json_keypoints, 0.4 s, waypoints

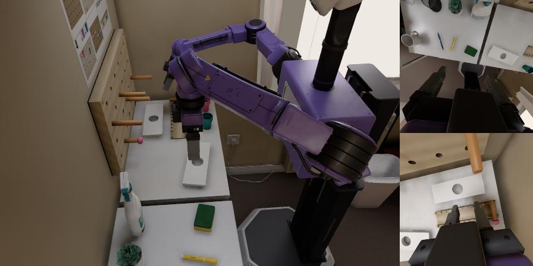R 563 -490 934, 42 -1 -91, -3 -100 -1, 37. L 458 185 1188, 0 0 -100, 0 -100 0, 94. Base. Camera 467 749 1723, -4 -74 -67, -100 7 -2
{"right": {"points": [511.6, -489.2, 1042.5, 563.4, -461.9, 934.0, 561.7, -518.4, 933.7]}, "left": {"points": [457.8, 184.9, 1307.6, 457.9, 127.8, 1187.6, 457.8, 241.8, 1187.5]}, "base": [0.0, 0.0, 0.000]}

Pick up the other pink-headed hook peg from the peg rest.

{"right": {"points": [454.4, -591.6, 912.3, 505.5, -563.9, 803.6, 504.9, -620.5, 803.6]}, "left": {"points": [457.7, 184.7, 1307.5, 457.9, 127.7, 1187.5, 457.8, 241.7, 1187.5]}}
